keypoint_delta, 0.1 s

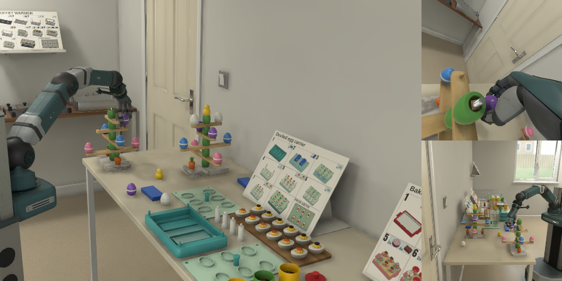R -400 522 2203, 0 100 0, 32 0 95, 32, tips 15 22 124, 22 68 126, 4 70 125. Base. Camera 745, 1 27 96, 100 -3 0

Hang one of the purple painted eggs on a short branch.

R500509500505500514495500486t501514497i499490497m500496499 B500500500
